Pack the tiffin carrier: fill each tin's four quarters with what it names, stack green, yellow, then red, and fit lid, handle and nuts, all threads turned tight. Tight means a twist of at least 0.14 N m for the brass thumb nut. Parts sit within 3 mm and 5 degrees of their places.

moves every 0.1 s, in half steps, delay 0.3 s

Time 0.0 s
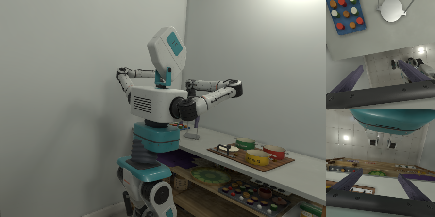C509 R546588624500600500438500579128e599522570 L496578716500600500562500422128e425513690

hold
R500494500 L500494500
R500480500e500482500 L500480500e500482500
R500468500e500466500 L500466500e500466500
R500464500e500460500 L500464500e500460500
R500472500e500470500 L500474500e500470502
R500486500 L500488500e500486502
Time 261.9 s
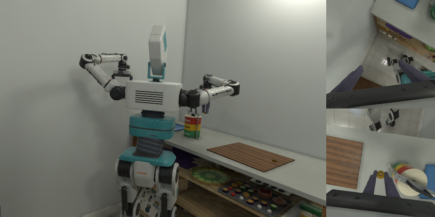C509 R585577703500600499435501576026e614524635 L423549702500600500597500476128e372494648

R489528520502494500500
R499522504
R500510500
hold
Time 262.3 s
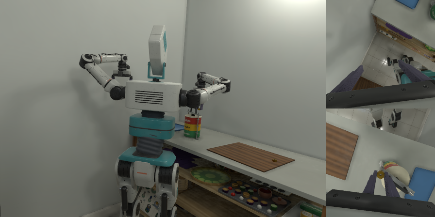C509 R577575717500600499424501565026e605522648 L423550703500600500597500476128e372494648

hold
hold
R502502500
R500504500
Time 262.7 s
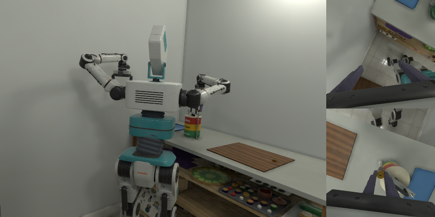C509 R577578718500600500424500564026e605523649 L423549703500600500597500476128e372494648

R500506500
R500506498
R500508498
R500512500
hold
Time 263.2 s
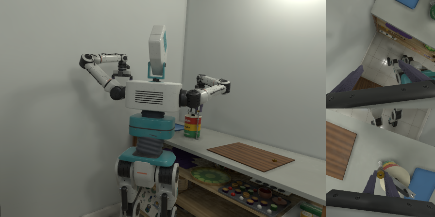C509 R577579718500600500424500564026e605524649 L423549703500600500597500476128e372494648

hold
hold
R500500500500488500500e501494496
R500500500500474500500
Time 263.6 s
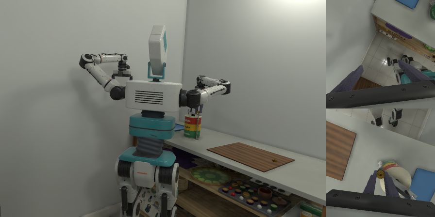C509 R577581717500600500424500564025e605525649 L423549703500600500597500476128e372494648

R500504500500460500500
R500510500500454500500
R500512500500470500500
R500510500
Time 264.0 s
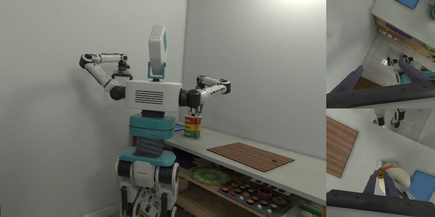C509 R577581717500600500418500557025e605524648 L423549702500600500597500476128e372494648

hold
R500504500500508500500
R500504500500548500500
R500504500500590500500
